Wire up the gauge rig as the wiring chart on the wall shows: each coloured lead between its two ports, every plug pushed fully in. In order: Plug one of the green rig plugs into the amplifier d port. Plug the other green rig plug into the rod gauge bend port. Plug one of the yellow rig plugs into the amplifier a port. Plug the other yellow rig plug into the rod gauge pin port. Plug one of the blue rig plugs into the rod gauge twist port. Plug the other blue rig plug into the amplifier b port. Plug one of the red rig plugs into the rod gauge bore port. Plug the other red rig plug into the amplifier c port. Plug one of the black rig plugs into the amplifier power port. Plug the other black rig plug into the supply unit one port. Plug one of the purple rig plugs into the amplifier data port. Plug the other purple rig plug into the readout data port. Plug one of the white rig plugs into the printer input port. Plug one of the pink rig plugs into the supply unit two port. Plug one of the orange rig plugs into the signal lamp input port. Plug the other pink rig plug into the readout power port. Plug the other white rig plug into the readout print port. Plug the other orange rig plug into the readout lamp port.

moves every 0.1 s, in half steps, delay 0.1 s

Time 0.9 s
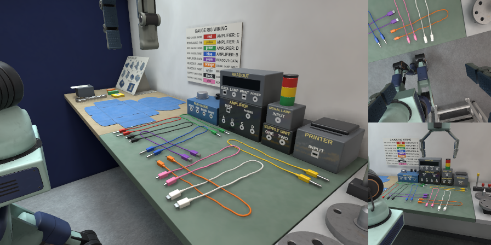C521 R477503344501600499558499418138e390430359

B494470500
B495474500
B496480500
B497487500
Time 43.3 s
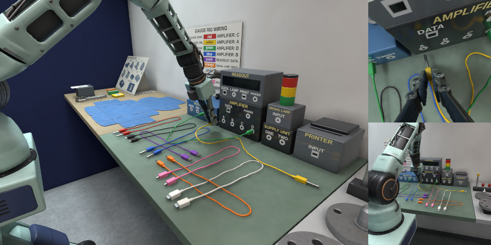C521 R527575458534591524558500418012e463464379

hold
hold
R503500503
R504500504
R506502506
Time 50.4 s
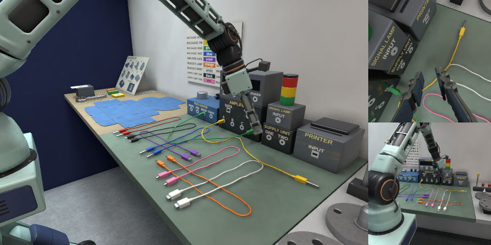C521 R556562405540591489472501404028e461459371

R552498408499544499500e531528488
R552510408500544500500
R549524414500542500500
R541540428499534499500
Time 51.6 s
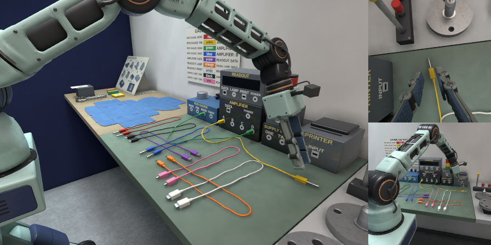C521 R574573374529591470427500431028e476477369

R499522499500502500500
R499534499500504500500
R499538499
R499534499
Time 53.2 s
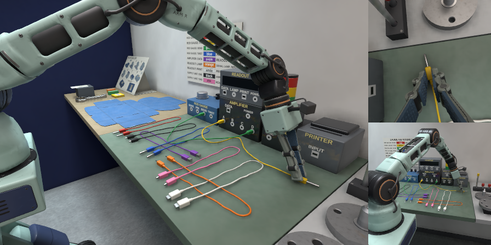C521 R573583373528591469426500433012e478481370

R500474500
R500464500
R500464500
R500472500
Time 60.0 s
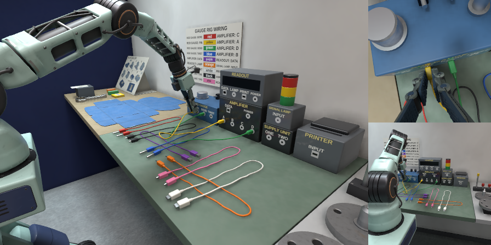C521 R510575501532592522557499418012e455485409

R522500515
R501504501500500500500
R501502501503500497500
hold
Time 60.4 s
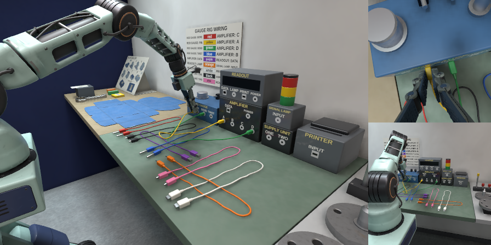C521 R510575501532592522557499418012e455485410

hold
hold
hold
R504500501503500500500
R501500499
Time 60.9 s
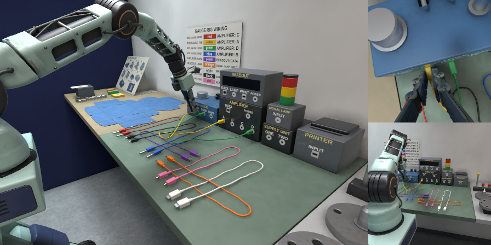C521 R510575501533592522557500418012e455484409

R500498500501500499500
R499498499
hold
hold
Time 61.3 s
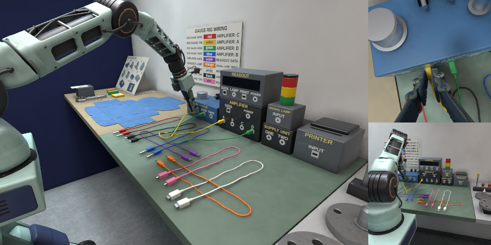C521 R510575501533592523558500418012e455483409

R499498499500500500516
hold
hold
hold
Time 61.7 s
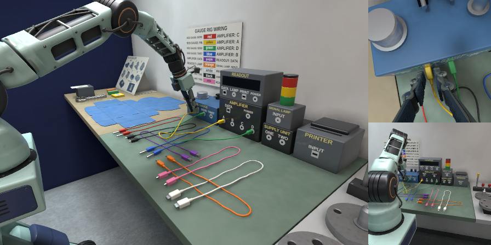C521 R510575501533592523558500418027e455483408

R499500499
R490490493
R480478486
R471468478500496500500
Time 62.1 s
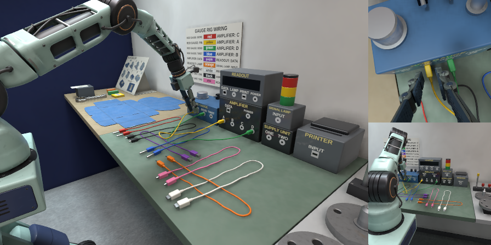C521 R508572500533591523558500418028e453479407

R467466471500490500500
R465468458500474500500
R466474446500454500500
R470484436501432501500
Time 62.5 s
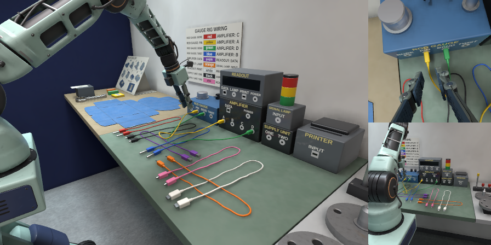C521 R500566491529591529572499431028e453466396

R473490430501418501500
R476492427501412501500e577506380
R474492428501410501500e582530379
R476490433501412501500e577550394
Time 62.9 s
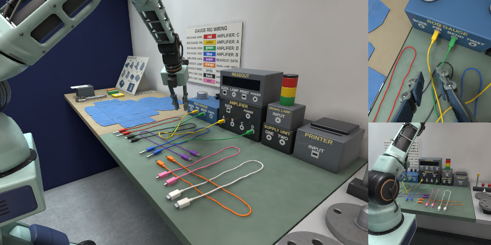C521 R494565475507591541599499487028e467464371

R476490433501410501500
R477490431501408501500
R477492434501410501500
R475494434500410503500
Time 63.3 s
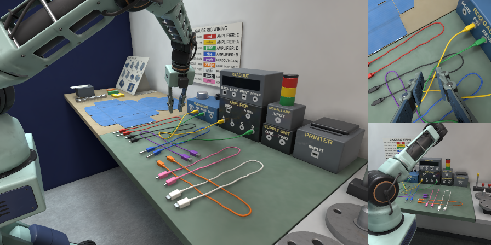C521 R488563461481591536586498551028e479476354

R475494434500410503500
R472494434500410503500
R470494436500410503500e519542510
R470494436500410503500e515536517
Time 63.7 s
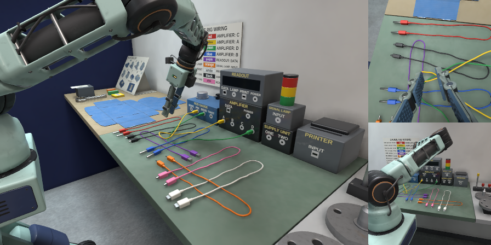C521 R482561447462591516537499593028e483486353

R470498436499410501500e507524518
R466508434499410501500e505518518
R466520434499412501500e505518515
R469536437499420501500e506520511
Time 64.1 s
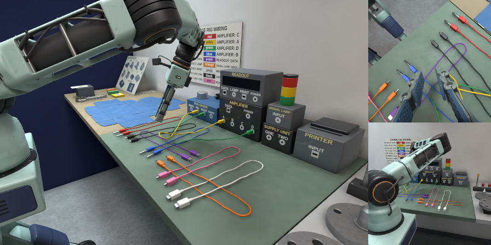C521 R476562434459591492479499598028e485489355

R471548444500430500500e507520504
R478544459500450500500e506516503
R487532473499470499500e504514501
R493518487497486500500e501506501
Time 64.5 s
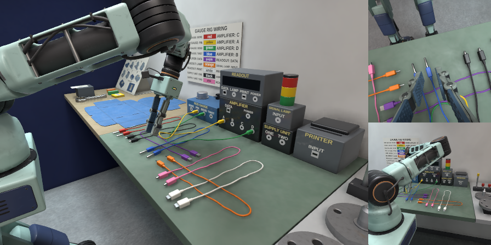C521 R470572423468591474437500577028e486493356

R497506497499496501500e500502503
Re500502500
hold
R500502500
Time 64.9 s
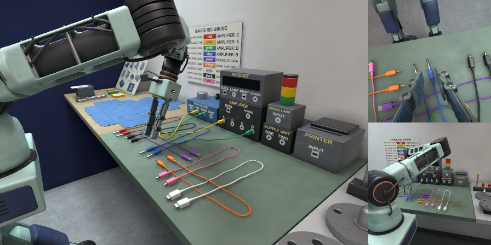C521 R470573423468591473435500576028e486494356

R500510500501500499500
R501522499
R500536497
R501544499501500499500
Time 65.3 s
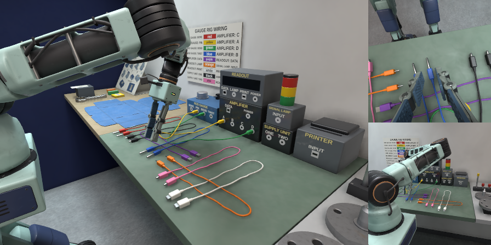C521 R470577423468591473435500576028e487495356

R500538500
R499526499
R500514500
R500504500
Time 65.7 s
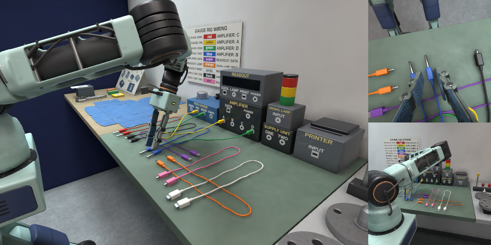C521 R470583423469591474435500576028e487498356

hold
R500498500500500500472
R500500500
hold
hold
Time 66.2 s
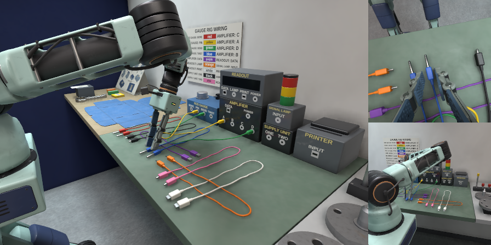C521 R470583423469591474435500576014e487498356

hold
hold
R500496500
R500484500
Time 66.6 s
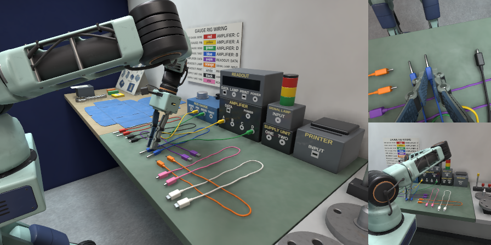C521 R470583423469591474435500576012e487498356

R500468500
R500462500e497486497
R500468500e497488497
R501482499e499494499
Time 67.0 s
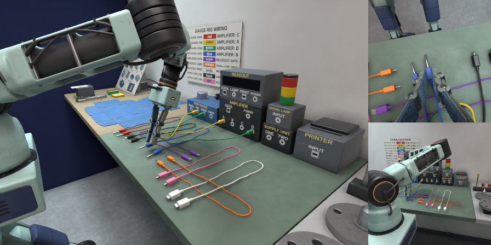C521 R470578423469591474435500576012e487495355

hold
hold
hold
R506484506500514500500
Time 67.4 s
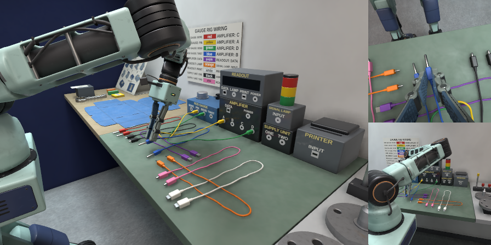C521 R470575423469591474435500576012e486494355

R512468511500530500500
R520456519500548500500
R527452526500566500500
R536458535499578501500e494480469
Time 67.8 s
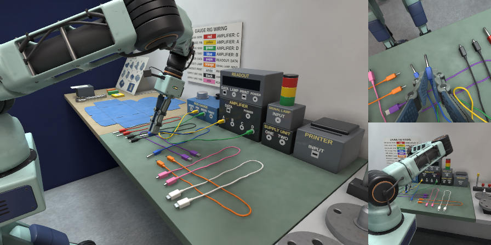C521 R474567427462591486465500594012e485489351

R540470539499586501500e497488469
R543484544499590501500
R542494546500588500500
R541498547500588500500
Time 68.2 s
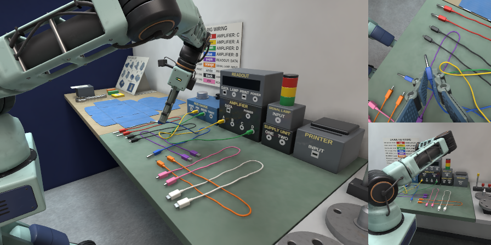C521 R482563434460591508522501598012e484487347

R539498549501590499500
R541498547501590499500e480460481
R538500547500588500500e476456493
R536500549500588500500e469444512
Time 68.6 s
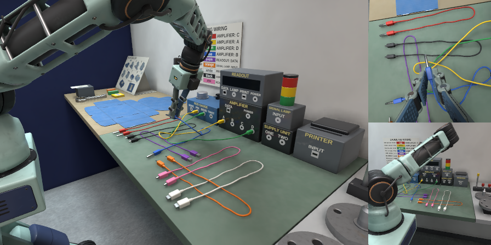C521 R492562446476591534583501556012e479477343

R535500550499588499500e460434531
R535500550499588499500
R535502550499590499500
R535502553499590499500
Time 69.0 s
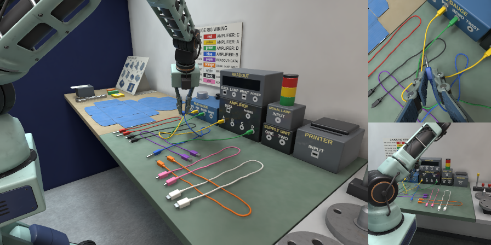C521 R500562457502591541600501493012e470463353

R535502556500588497500
R539510557498588496500e436472619
R542520554498582496500e450500618
R539536546500564497500e468522603
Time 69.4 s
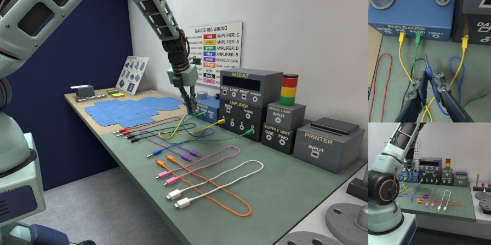C521 R508563467524591533580501440012e460457371

R533548535500542497500
R526548522499524499500
R517538514499512499500
R509522505
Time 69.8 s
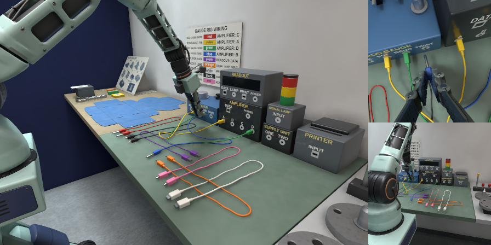C521 R515573475533591524559500419012e457465390

hold
hold
hold
hold
R501502501500502500500
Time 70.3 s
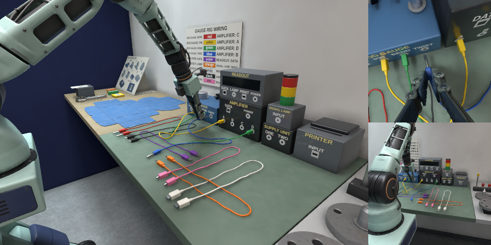C521 R515574475534591524559500419012e457466391

R506502503
R507502504500502500500
R509500503500504500500
R509498505
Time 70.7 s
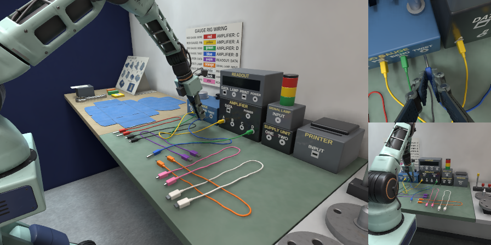C521 R517574475534591524557500418012e458467392

R510500507
R510500507
R509500505
R509500505
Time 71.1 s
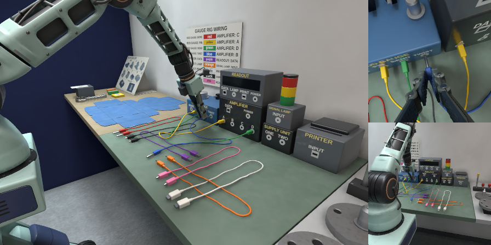C521 R519574477534591523556500417012e458469392

R510500507
R510500507
R510500507
R510500507
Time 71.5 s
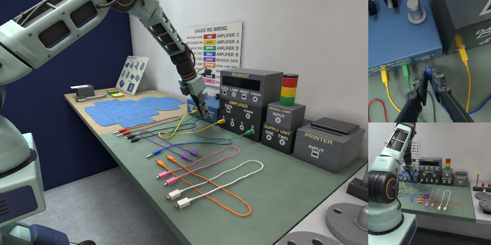C521 R520574478534591523556500417012e459470393

R513500507
R513500507
R511500508501500499500
R513500507
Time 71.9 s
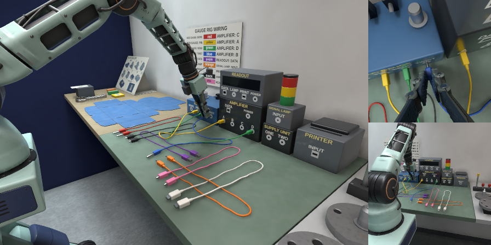C521 R522574479534591523557500418012e460472394

R516502510
R517502511
R519500512
R517500511
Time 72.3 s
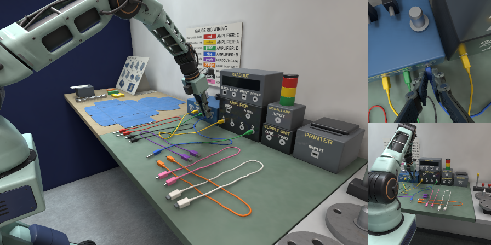C521 R524574480534591523557500418012e461474395

R517500511
R517500511
R521500512
R524500515
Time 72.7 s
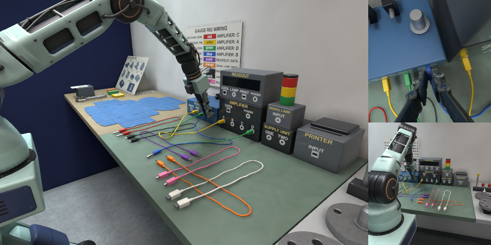C521 R524574481533592522557500418012e462476396

R501504501500500500500
R500502500503500497500
hold
hold
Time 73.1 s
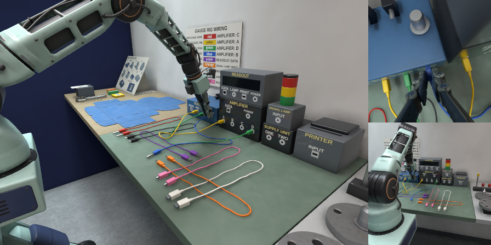C521 R525574481534591523557500418012e462475395

hold
hold
R499498499501500496500
hold
R497498497
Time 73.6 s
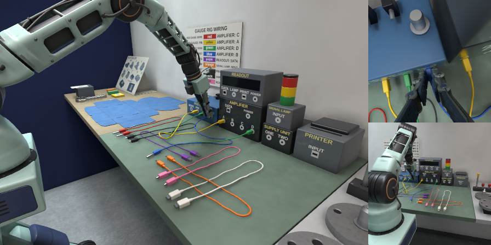C521 R525574481535591524557499418012e461474395

hold
hold
R500498500
hold
hold
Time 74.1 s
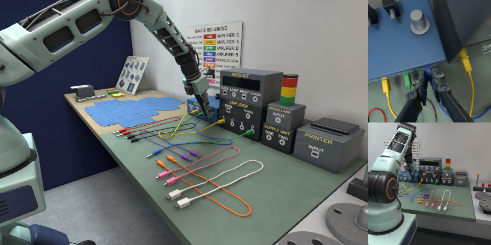C521 R525574481535591523557499418012e461474395

hold
R499500499500500500516
hold
hold
hold
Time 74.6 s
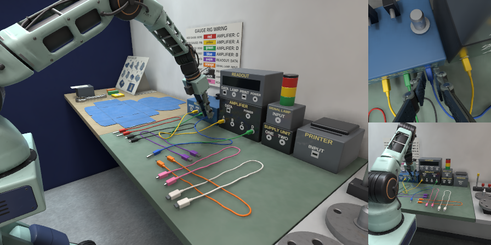C521 R524574481535591523557499418028e461474395

hold
hold
R497496497
R487486490
R477474484
